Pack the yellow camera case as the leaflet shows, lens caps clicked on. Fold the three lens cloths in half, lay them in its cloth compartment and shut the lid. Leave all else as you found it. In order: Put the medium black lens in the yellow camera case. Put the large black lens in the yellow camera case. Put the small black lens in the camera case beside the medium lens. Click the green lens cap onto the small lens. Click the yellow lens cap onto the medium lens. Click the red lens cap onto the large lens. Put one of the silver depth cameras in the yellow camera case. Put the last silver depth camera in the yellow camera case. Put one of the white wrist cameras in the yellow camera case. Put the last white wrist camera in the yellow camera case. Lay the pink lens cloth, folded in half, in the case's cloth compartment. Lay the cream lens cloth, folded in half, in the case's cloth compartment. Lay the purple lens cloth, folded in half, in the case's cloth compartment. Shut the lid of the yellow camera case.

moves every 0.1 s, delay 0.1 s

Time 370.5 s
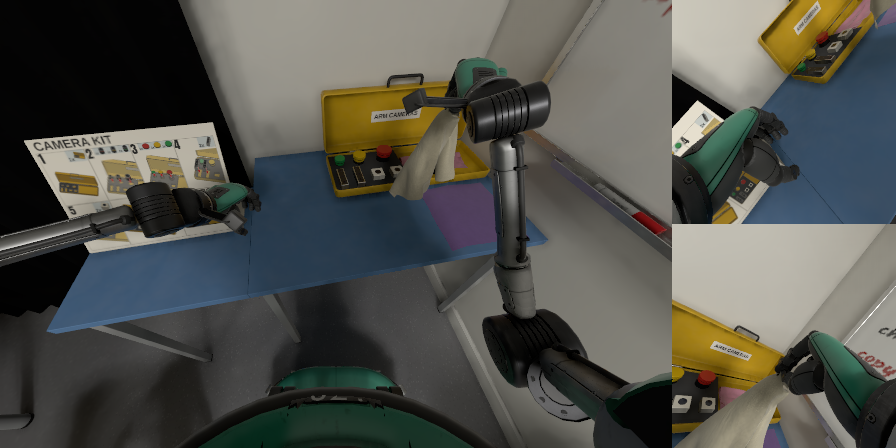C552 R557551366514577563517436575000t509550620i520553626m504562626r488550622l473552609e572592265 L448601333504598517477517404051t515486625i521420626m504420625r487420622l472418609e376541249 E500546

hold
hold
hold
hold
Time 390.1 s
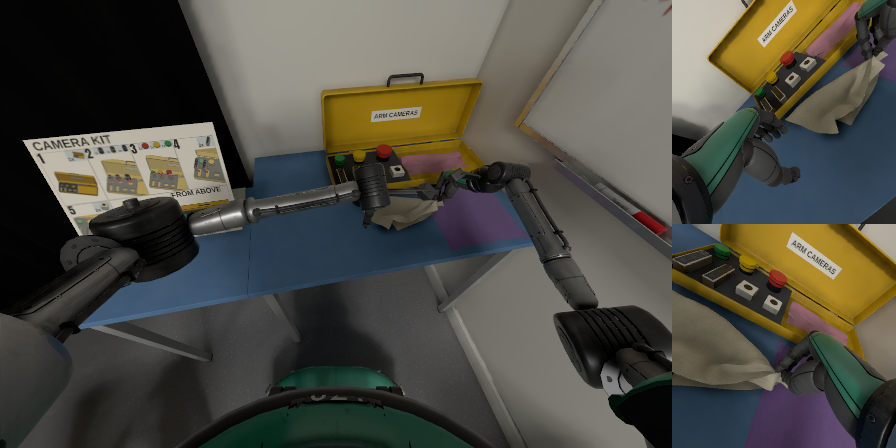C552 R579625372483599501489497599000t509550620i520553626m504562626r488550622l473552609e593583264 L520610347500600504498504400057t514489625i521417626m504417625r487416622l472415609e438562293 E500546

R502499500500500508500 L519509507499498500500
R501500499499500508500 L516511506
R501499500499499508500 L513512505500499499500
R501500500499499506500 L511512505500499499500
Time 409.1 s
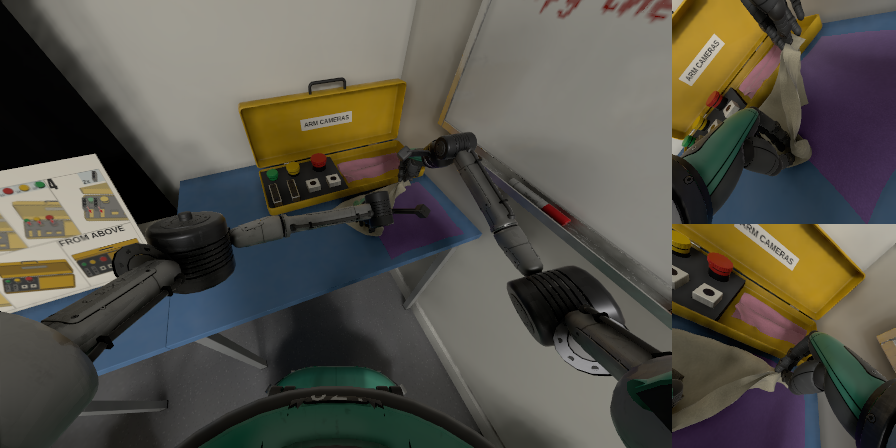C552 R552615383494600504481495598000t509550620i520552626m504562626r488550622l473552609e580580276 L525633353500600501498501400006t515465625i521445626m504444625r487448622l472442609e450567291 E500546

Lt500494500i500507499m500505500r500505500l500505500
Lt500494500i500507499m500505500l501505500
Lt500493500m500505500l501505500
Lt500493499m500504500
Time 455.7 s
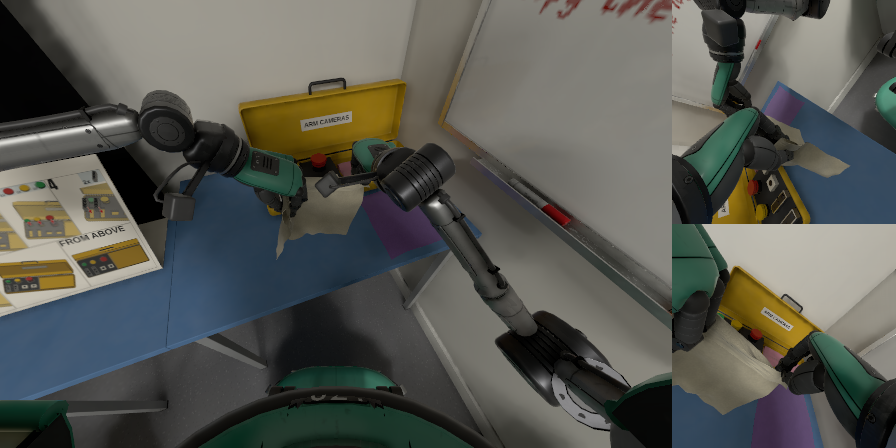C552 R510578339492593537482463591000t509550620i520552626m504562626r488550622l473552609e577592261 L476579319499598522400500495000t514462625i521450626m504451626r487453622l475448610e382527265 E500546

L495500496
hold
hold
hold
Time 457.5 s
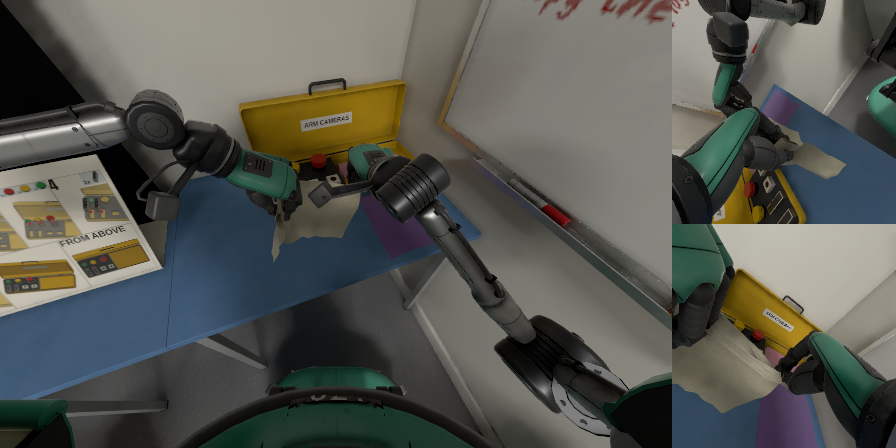C552 R510579337492593537482463591000t509550620i520552626m504562626r488550622l473552609e576593261 L475579318499598521400500496000t514462625i521450626m504451626r487453622l475448610e382528265 E500546

R503511497499499499500 L498518498503503500500
R503514495498499499500 L498522498503504500500
R503514495498499499500 L498522498503504500500l498503499
R503514497498498499500 L498522499504504500500
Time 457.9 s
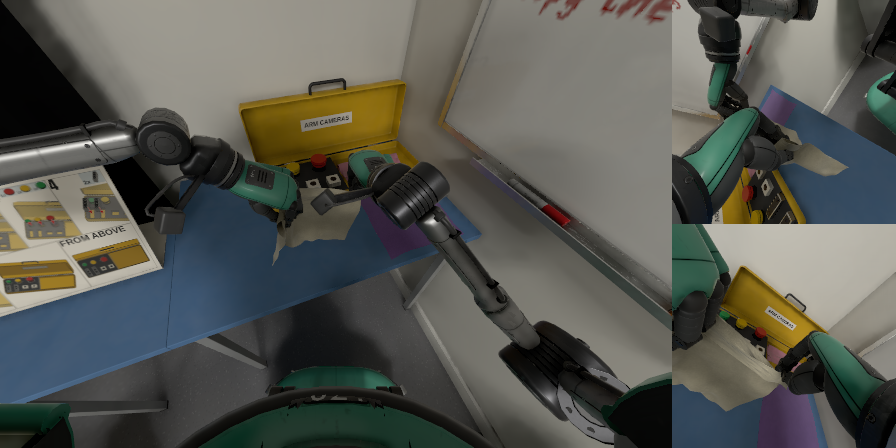C552 R510582336492593535481464591000t509550620i520552626m504562626r488550622l473552609e578593258 L475584318500597523400500500000t514462625i521450626m504451626r487453622l475449610e382530264 E500546

R502515498e509500494 L497522500504504500500
R501516501498499499500 L496522503504504499500
R500517503498499499500 L495521505504505499500
R498517505498499499500 L495520506505505499500e500504499
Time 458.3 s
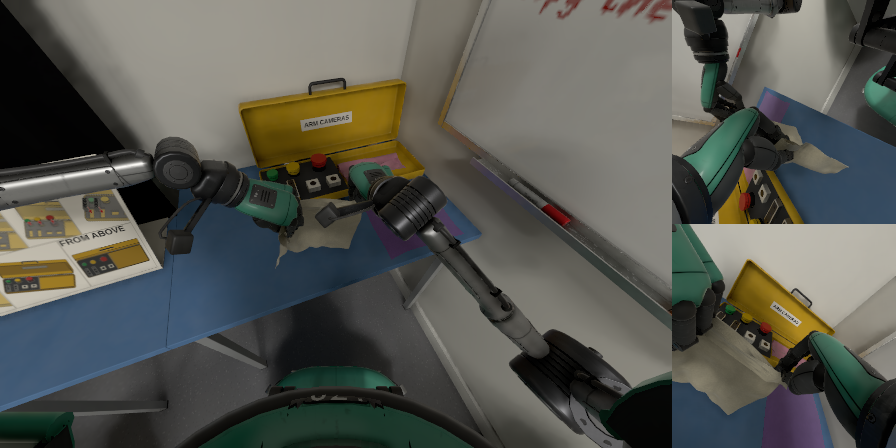C552 R510588335492594533479466592000t509550620i520552626m504562626r488550622l473552609e581594256 L474593318502596528400500507000t514462625i521450626m504451626r487453622l474449610e381533264 E500546

R498518506497499499500 L494520507505505499500
R497518507 L493519509505505499500
R497519509497499500500 L493519510505505499500
R496519512497500499500 L493518513505505499500
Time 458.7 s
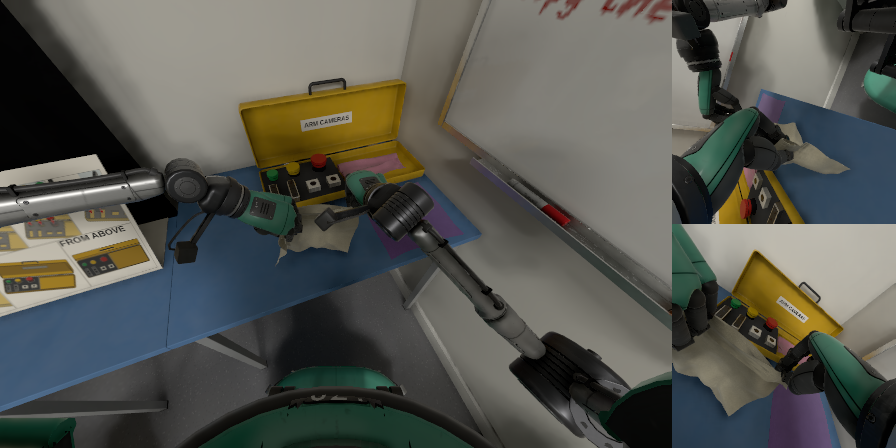C552 R509595337493595530477469592000t509550620i520552626m504562626r488550622l473552609e580594255 L472601321505594534401500515000t514462625i521450626m504451626r487453622l474449609e381535263 E500546

R495519515496500499500 L492518515505505499500
R493519517496500499500 L491517516505505499500
R493519519496500499500 L491516517505506499500
R493519519496500499500 L491515518505506498500
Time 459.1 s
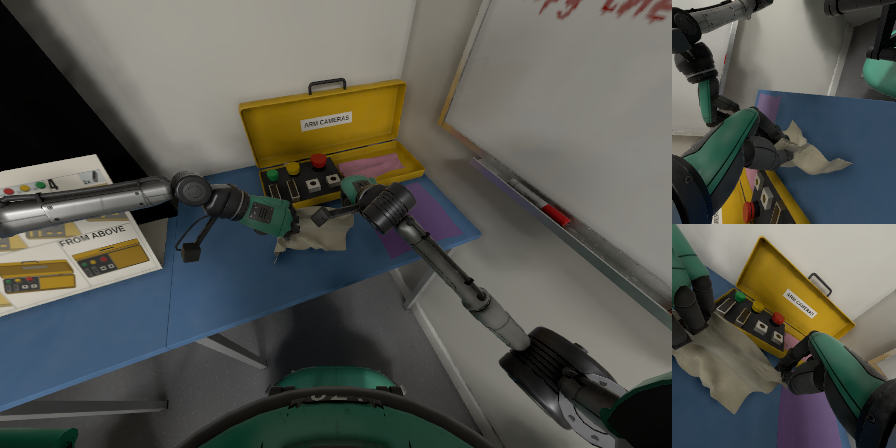C552 R507603342494597525477475594000t509550620i520552626m504562626r488550622l473552609e577594257 L469608327509591540402500522000t514462625i521450626m504451626r487453622l474450609e382538264 E500546

R493519519496500499500 L491515518505505498500
R493519519496500499500 L491515518505505498500
R493518520496500499500 L491514518505505498500
R493516520497500499500 L491513518505504498500e505507506
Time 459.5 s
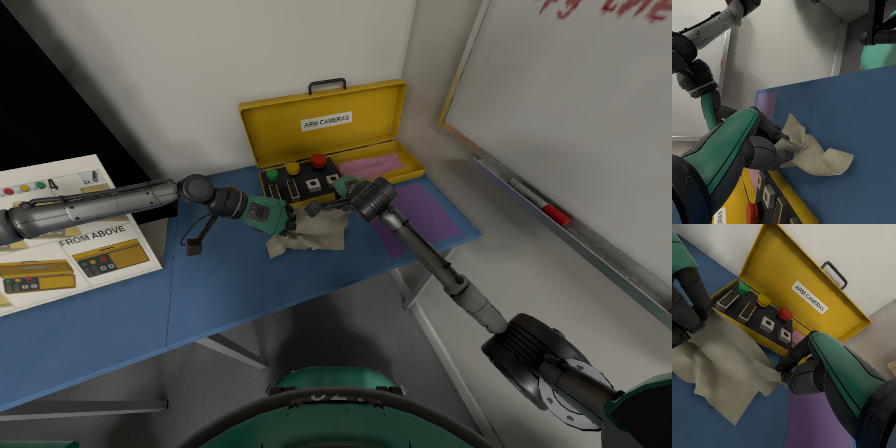C552 R503611350495598519477481595000t509550620i520552626m504562626r488550622l473552609e571593262 L466614335515588545405500530000t514462625i521450626m504451626r487453622l474450609e384542266 E500546

R493515519497500499500 L491512518504503499500
R493514519497500499500e493490517 L491511519504503499500
R493513520498500499500e497486520 L492510519504503498500
R494513521498500499500e494487519 L492510518504503498500
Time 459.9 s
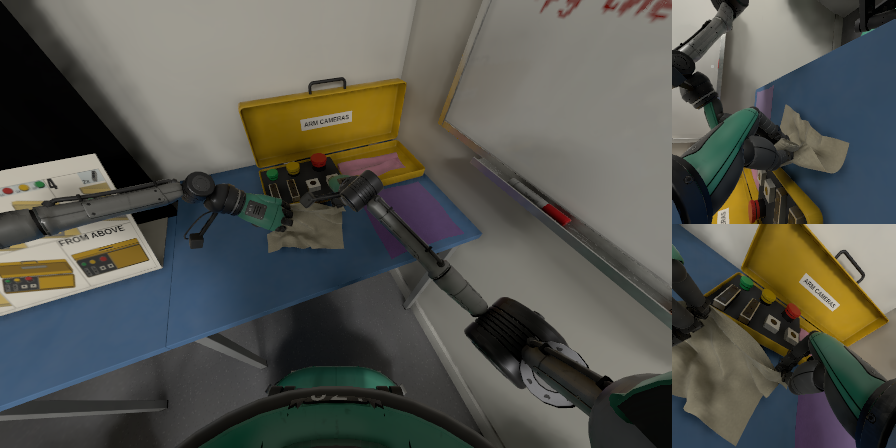C552 R500617358496599514476486596000t509550620i520552626m504562626r488550622l473552609e566591268 L462619342519585549406500535000t514462625i521450626m504451626r487453622l474450609e386545269 E500546

R494514520497500499500 L492510518504502498500
R494513520497500499500 L491510518504502498500
R493513520498500499500 L491510518504503498500
R494513519498500499500 L491510518504503498500
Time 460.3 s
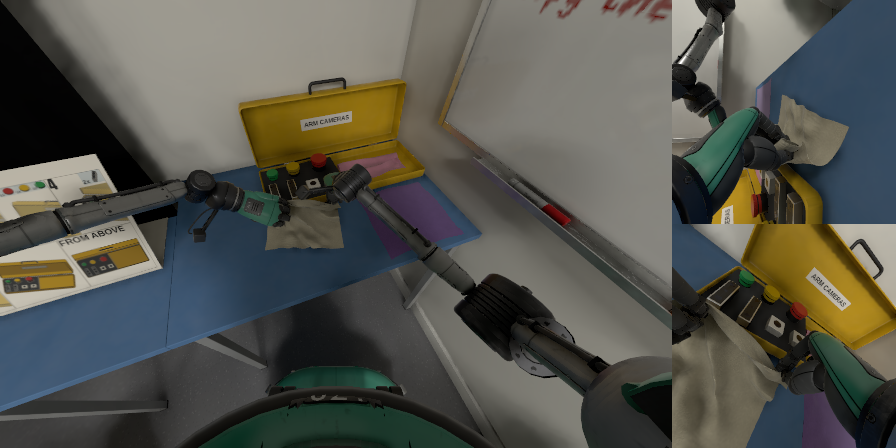C552 R497622366497599510476490597000t509550620i520552626m504562626r488550622l473552609e562586275 L459623350523582553408500539000t514462625i521450626m504451626r487453622l474449609e390550271 E500546

R495512518498500499500 L492509517504502498500
R497508512 L495506511
hold
R502501500500500500500
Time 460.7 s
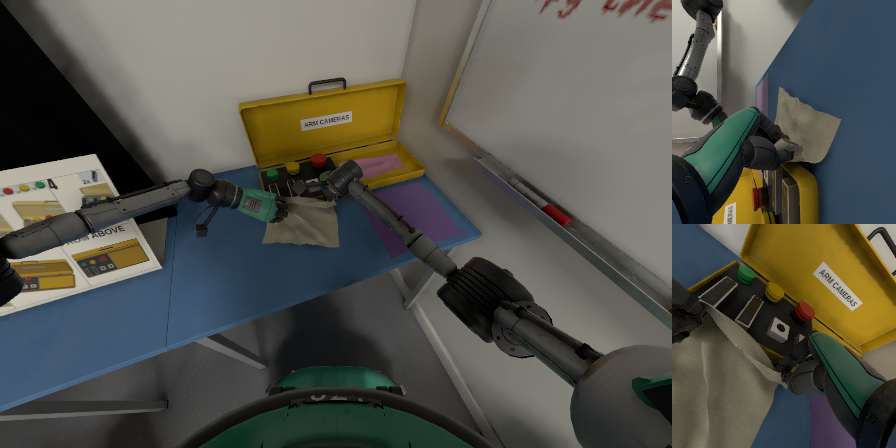C552 R494627372498600507476493597000t509550620i520552626m504562626r488550622l473552609e555582280 L456626357526579555409500542000t514462625i521450626m504451626r487453622l474449609e393554274 E500546

hold
R502501500
hold
R502501500
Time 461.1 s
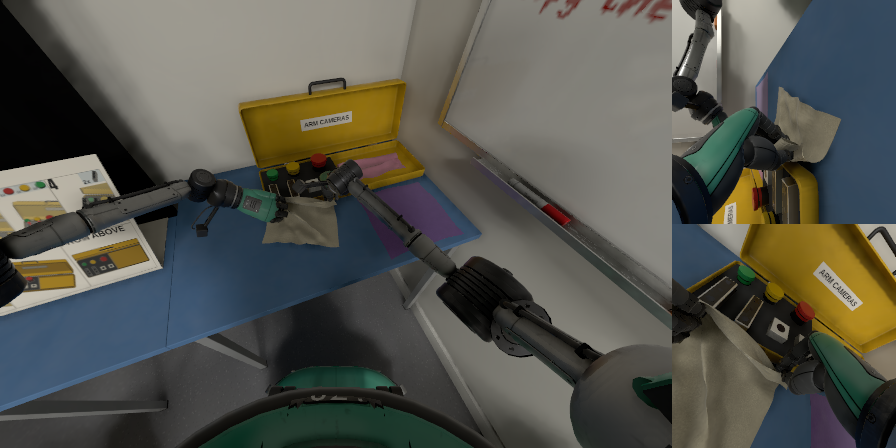C552 R494627373498600507476493597000t509550620i520552626m504562626r488550622l473552609e555582280 L456626357526579556409500542000t514462625i521450626m504451626r487453622l474449609e393554274 E500546

R504498495 L498499497
R506497491t508509497i499487495 L497498495t503475490
R506498493t507501500i500494497m500497498r499506500l499505501 L497498496t502484494i500505498m500501498r500494500l497496500
R504500497t506485504i501508500m500504499r500511500l499515501 Lt501502498i500490501m500487500r500486501l497487501
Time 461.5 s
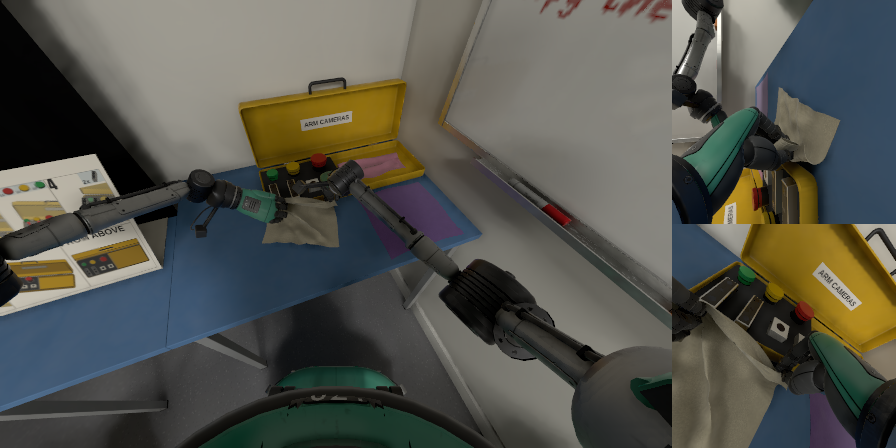C552 R494626371498600507476492597000t509550620i520553626m504562626r488550622l473552609e557583279 L456626356526579556409500542000t514462625i521450626m504451626r487453622l474449610e393554273 E500546

Rt506474504i500517500m500509499r500523501l499518500 Lt501514499i500486500m500477501r500478500l499480500
R501501500t506472504i500519500m500509500r500517500l500513500 Lt501518499i499481500m500481499r501484500l500483499
Rt502483501l501508499 Li500485499m500488499r501491499
Rt500494500i500505499l501505500 Lt500507500r500495499l501496499
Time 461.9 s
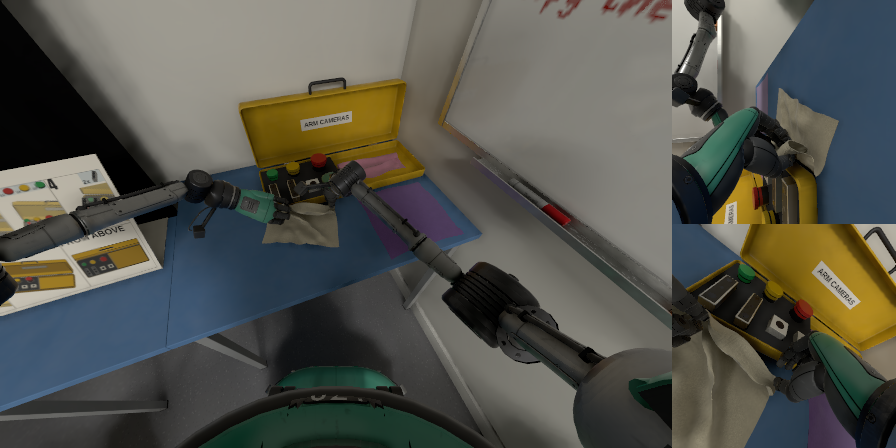C552 R495626370498600507476493597030t515525624i521569626m504570625r487570622l472569610e557584278 L455626356526579556409500542027t515474624i521434626m504430626r488432622l472429610e392554272 E500546

Li500497500m500499500
Lt500500501l500499500
Rl500501500
Lt500499500i500501500
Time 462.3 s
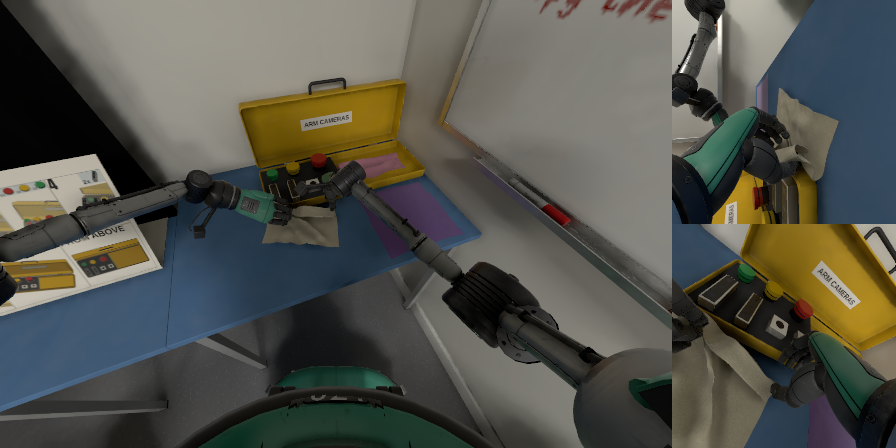C552 R495626370498600507476493597034t515522624i521571625m504571625r487571622l473573610e557584278 L455626356526579556409500542035t515478625i521428626m504428626r487428621l473426609e392554272 E500546

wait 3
R501492498t500496500i500504500m500504500r500505500l500504500 L497492497498497501500t500504500i500496500m500496500r500496500l500496500
R502485497 L495485494496494501500
R503482496 L494481492496492502500t500504500
R503482496 L494482491496492502500
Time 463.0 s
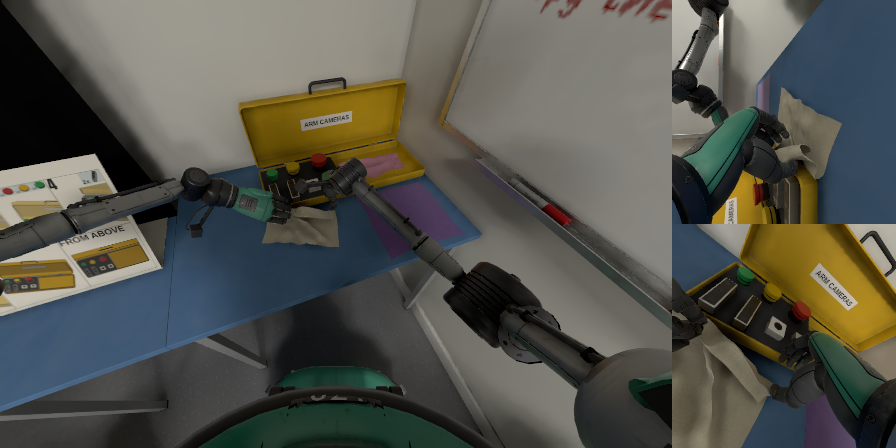C552 R496623369498600507476493597039t515520624i521574625m504574625r487575622l472577610e558584278 L454623355523580555407500538039t515480624i521426626m504425626r487426621l473423609e390551271 E500546

R503482496 L493481493495492502500e489482492
R503482496 L493482493495492502500e491483494
R503483496 L494483494495491502500e492485493
R503485496e509494504 L495486493495491501500
